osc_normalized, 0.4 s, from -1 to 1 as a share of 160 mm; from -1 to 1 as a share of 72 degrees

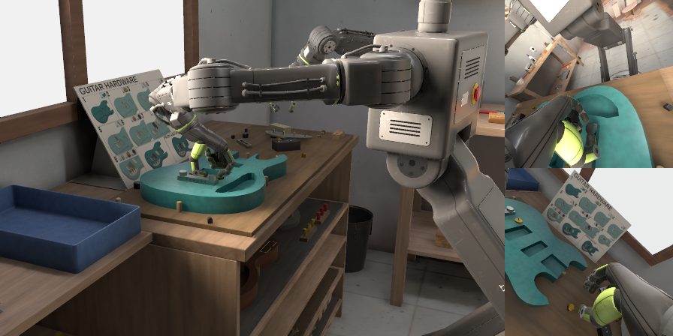R 483 -177 185, 0 0 -100, 96 28 0, 27, tips 15 26 124, 24 68 125, 6 68 125, -10 40 66, -21 39 60. L 462 196 69, 0 -1 -100, 72 69 -1, 11, tips 17 -28 106, 17 -65 108, 7 -44 74, -10 -40 66, -22 -39 59. Base. Camera -333 1240 496, 52 -80 -29, -84 -55 1

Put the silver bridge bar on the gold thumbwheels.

[0.000, 0.000, 0.000, 0.000, 0.000, 0.000, 0.43, 0.000, 0.000, 0.000, 0.000, 0.000, 0.000, 0.000, 0.000, 0.000, 0.000, 0.000, 0.000, 0.000, 0.000, 0.000, -0.001, 0.005, 0.212, 0.000, 0.000, 0.000, 0.76, 0.000, 0.000, 0.000, 0.000, 0.000, 0.000, 0.000, 0.000, 0.000, 0.000, 0.000, 0.000, 0.000, 0.000, 0.000, 0.000, 0.000, 0.000]
